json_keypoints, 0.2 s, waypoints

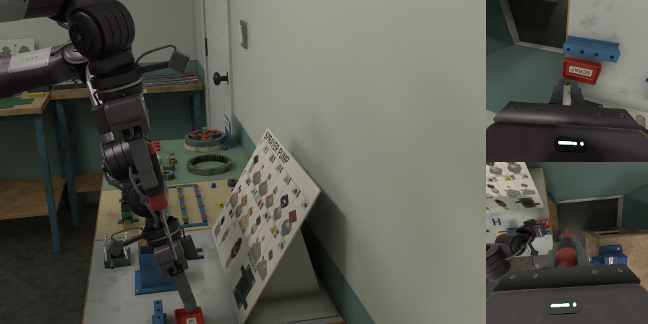R 484 -272 365, 21 0 -98, 7 -100 1, 29. L 528 -144 69, 29 -23 -93, -5 97 -25, 14. Base. Camera 539 -1042 646, 10 94 -33, 99 -11 -3
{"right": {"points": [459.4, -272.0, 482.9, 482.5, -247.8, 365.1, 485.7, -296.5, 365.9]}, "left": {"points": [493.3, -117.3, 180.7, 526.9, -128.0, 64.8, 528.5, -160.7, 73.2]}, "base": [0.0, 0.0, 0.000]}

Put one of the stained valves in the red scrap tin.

{"right": {"points": [458.8, -272.1, 483.5, 482.9, -262.2, 366.0, 484.2, -282.2, 366.3]}, "left": {"points": [491.6, -117.2, 168.3, 526.2, -129.7, 53.0, 527.2, -159.8, 60.8]}, "base": [0.0, 0.1, 0.000]}
